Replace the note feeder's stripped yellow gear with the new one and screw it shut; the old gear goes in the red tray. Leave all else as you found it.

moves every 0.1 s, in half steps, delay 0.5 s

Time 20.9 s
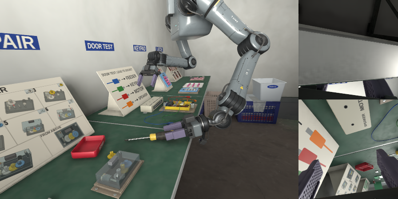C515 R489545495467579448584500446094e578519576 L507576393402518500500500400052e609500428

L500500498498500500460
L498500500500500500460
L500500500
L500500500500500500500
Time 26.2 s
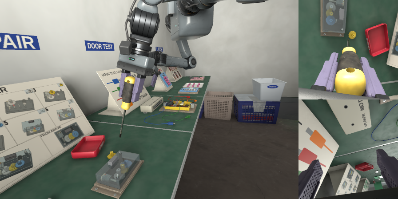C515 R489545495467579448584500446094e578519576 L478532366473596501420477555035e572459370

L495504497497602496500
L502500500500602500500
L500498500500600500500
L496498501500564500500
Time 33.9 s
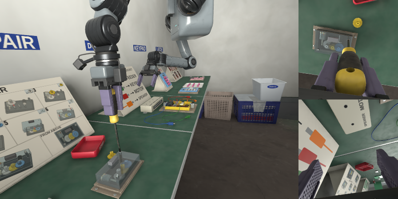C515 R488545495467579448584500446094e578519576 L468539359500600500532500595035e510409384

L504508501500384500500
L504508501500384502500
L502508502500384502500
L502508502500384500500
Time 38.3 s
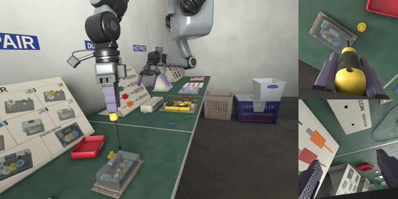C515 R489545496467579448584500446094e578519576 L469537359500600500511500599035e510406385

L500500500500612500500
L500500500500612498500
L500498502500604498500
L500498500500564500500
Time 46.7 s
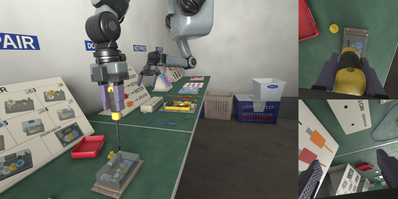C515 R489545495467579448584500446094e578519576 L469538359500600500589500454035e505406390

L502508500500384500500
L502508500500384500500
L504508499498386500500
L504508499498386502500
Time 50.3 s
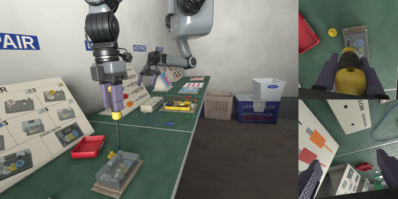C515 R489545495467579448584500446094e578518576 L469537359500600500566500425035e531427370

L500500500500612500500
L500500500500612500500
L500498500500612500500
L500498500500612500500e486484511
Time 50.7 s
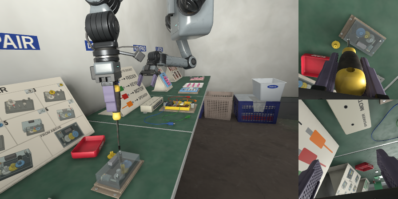C515 R489545495467579448584500446094e578518576 L469537359500600500487500401035e528423371

L500500500500612500500
L500500500500612500500
L500498498500612500500
L500500500500612500500
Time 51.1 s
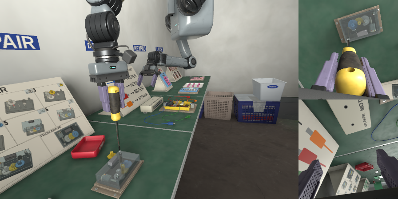C515 R489545495467579448584500446094e578518576 L469537359500600500416500445035e525418374

L500500500500612500500
L500500500500612500500
L500500498500612500500e465478531
L500500498500610500500e474486523
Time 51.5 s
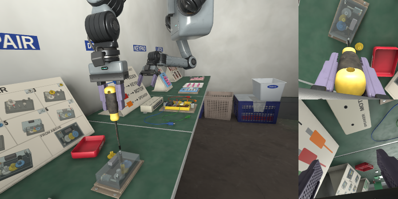C515 R489545495467579448584500446094e578519576 L469537359500600500404500528035e520413377

L500498500500610500500e492494510
L500498502500612500500e498498502
L500500500502612500500e498500500
L500500500502612500500e498500500
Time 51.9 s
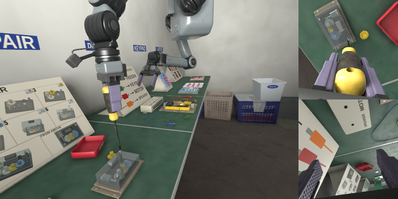C515 R489545495467579448584500446094e578519576 L469537359500600500459500591035e514408382

L500500500500612500500e506500497
L500500500500612500500e502500500
L500500500500612500500e493496507
L500498500500612500500
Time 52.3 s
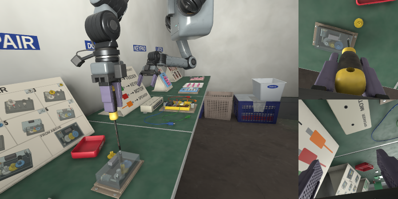C515 R489545495467579448584500446094e578519576 L469537359500600499542501591035e510406385

L500500500500604500500
L500500500500564500500
L500500500500522500500
hold
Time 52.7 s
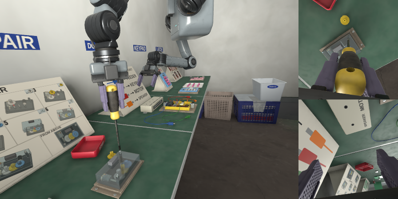C515 R489545495467579448584500446094e578519576 L469537359500600500596500527035e510406385

hold
L500508500500500500500
L502518500500492500500
L502514500500452500500
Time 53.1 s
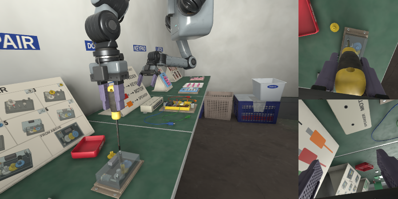C515 R489545496467579448584500446094e578519576 L469537359500600500591500458035e506405390

L500508500500410500500
L502508500498390500500
L502508500498386500500
L504508497498384500500
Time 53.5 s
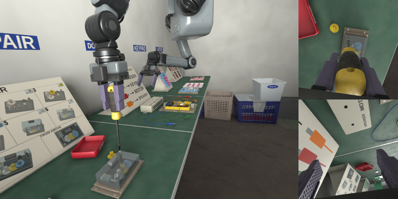C515 R489545495467579448584500446094e578519576 L469537359500600500590500457035e505405390

L504508499498384502500
L504508499498386502500
L504508499500386500500
L504508499500384500500
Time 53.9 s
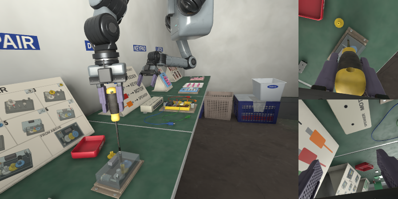C515 R489545495467579448584500446094e578519576 L468538359501600500599499512035e510408385

L504508499498384500500
L504508501500386500500
L504508499500386500500
L504508501500384500500
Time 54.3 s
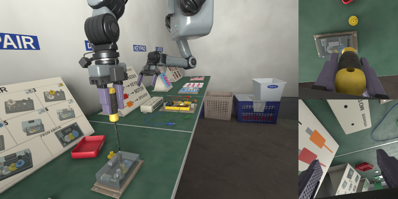C515 R489545495467579448584500446094e578519576 L468538359500600500555500583035e517412379

L504508501500384500500
L504508501500386500500
L502508502500386500500
L502508502500386500500
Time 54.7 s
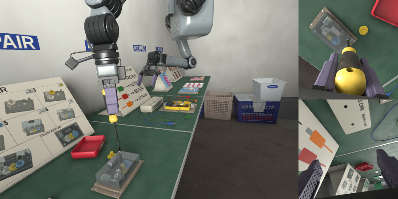C515 R489545495467579448584500446094e578519576 L468538359500600500472500596035e523418374

L502508502500386500500
L502508502500384500500
L502508502498384500500e506506497
L502508502498386502500e500500500
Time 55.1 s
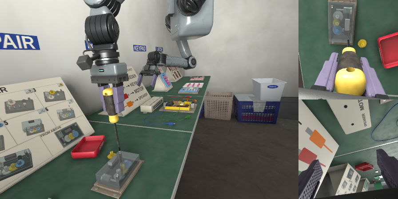C515 R489545495467579448584500446094e578519576 L468538359500600500409500541035e527423371

L502508502500386502500e506512497
L500508500500386500500e511522494
L502506500500392500500
L502494500498432502500
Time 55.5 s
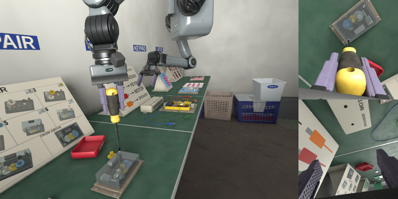C515 R489545495467579448584500446094e578519576 L469538359501600500410501457035e529427370

L502482498498484502500
L500474490500544500500
L500476480500590500500
L503488471500608500500
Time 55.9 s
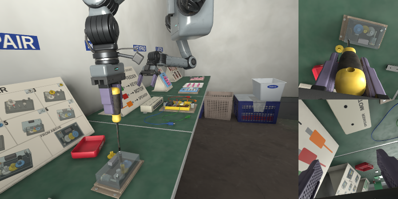C515 R489545495467579448584500446094e578519576 L469538359501600500474500403035e530429369

L503498465500612498500
L503500463500614500500
L503498463500612500500e491490504
L505498462498612500500e485486507
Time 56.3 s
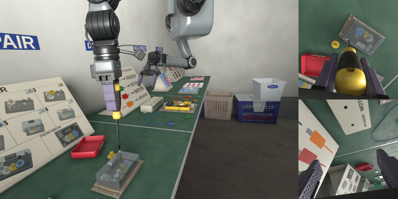C515 R489545496467579448584500446094e578519576 L469535358500600500488500401035e533429369

L503500463498614500500e481480510
L501500463500614500500e480484510
L503500463500612500500
L503500463500612500500
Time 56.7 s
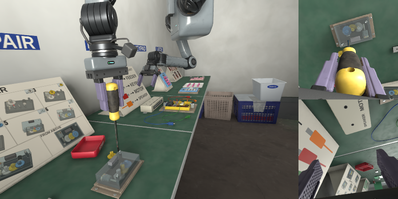C515 R489545496467579448584500446094e578519576 L469533351500600500418500443035e531426370

L503500465500612500500
L502502469500612500500
L502508477500612500500
L500514488500612500500
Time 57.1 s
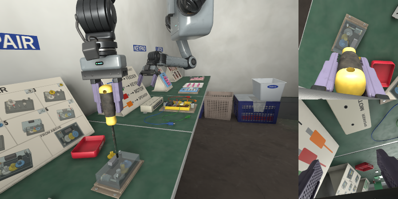C515 R489545495467579448584500446094e578519576 L470533343500600500403500526035e527422372

L499518496500612500500
L500512500500612502500
L500504500500606502500
L500500500500564500500
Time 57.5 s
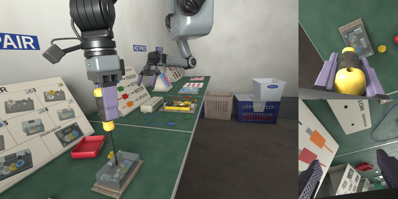C515 R489545495467579448584500446094e578519576 L471534335500600500457500590035e521419375

L500500500500520500500
hold
L502500500500500500500
L500502500
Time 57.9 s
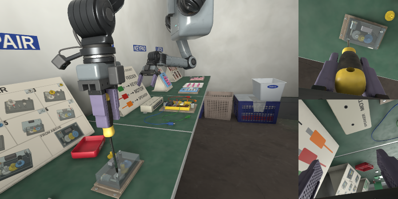C515 R489545496467579448584500446094e578519576 L471537334500600500541500591035e514417379

L498512500
L498522500500492500500
L502518500500450500500
L502508500500408500500
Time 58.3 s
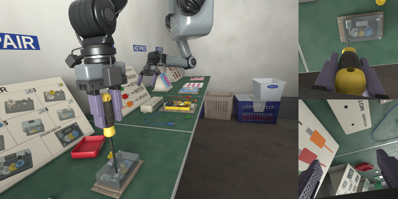C515 R489545496467579448584500446094e578519576 L471537333500600500565500576035e512416380

L504508501498388500500
L504508501498382500500
L504508501500382502500
L504508501500382502500
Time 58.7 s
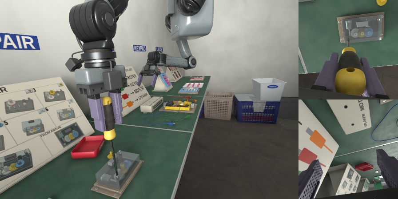C515 R489545495467579448584500446094e578519576 L471539334500600500563500577035e512418380

L504508501500382500500
L504508501500382500500
L505508503500382502500
L505508503500382502500
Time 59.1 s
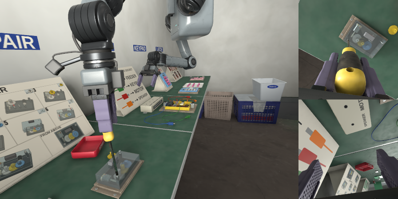C515 R489545495467579448584500446094e578519576 L471539333501600500491500600035e516421376

L503508504500384500500
L501508504500384500500e504510497
L502508502500382502500e500502500
L502508502500382502500e500502500
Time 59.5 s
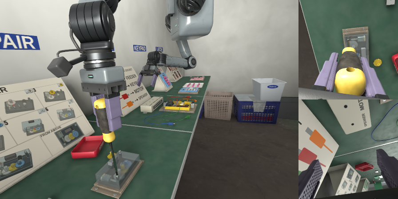C515 R488545495467579448584500446094e578519576 L471539333501600500417501555035e521426373

L500508502500382502500e500500500
L500508502500382500500e498502500
L498508502498384500500e504508497
L500508502498382502500e506508497
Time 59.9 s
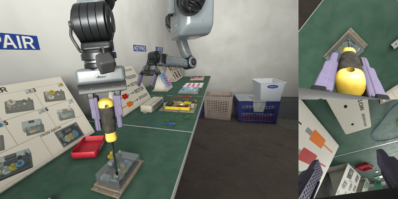C515 R489545495467579448584500446094e578519576 L471539333501600500404500471035e524429372

L500508500498382502500e500502500
L500508500498384502500e502500500
L500508500498384502500e507504497
L502508500498382502500
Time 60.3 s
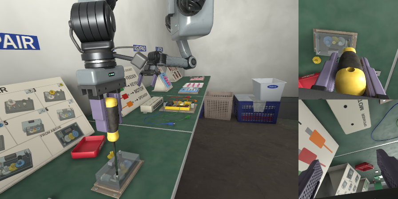C515 R489545495467579448584500446094e578519576 L471539333501600500463501407035e523429372

L502508500498382500500
L502508500498390500500
L504498499498432500500
L504490499498484502500
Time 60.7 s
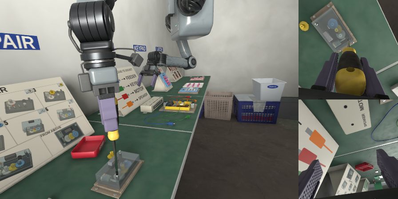C515 R489545495467579448584500446094e578519576 L471539334501600501549500413035e523429372

L502488498500542500500
L498492498500590500500
L496498501500608500500
L500500502500610500500
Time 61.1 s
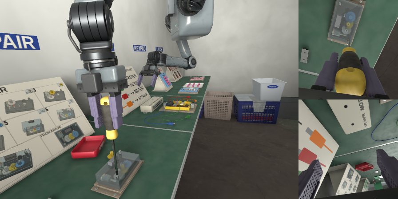C515 R488545495467579448584500446094e578519576 L471539334501600500598499480035e525432371

L500500500500612500500
L500498500500612500500
L500498500500612500500
L500500500500612500500
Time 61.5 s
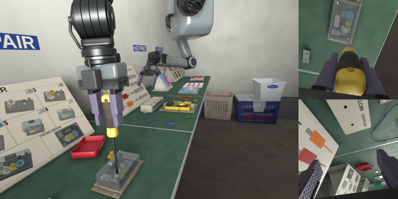C515 R489545495467579448584500446094e578519576 L471537333500600500590500456035e526430371

L500500500500612500500
L500500500498612500500
L500500500498612500500
L500500500500612500500
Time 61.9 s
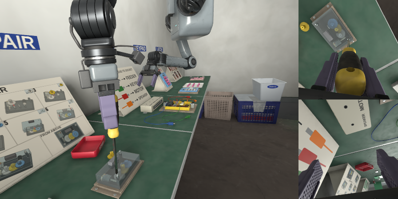C515 R489545495467579448584500446094e578519576 L471537334500600500526500403035e523426372

L500498500500610500500
L500498500500610500500
L500500500500612500500
L502500500500612500500
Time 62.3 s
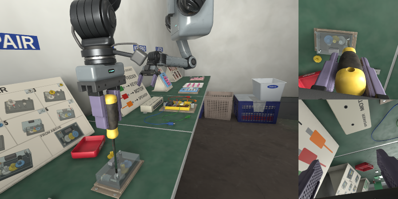C515 R489545495467579448584500446094e578519576 L471537334500600500444500417035e519421375

L500500498500610500500
L500500498500610500500
L500500500500612500500e480498514
L500500500500612500500e495498505
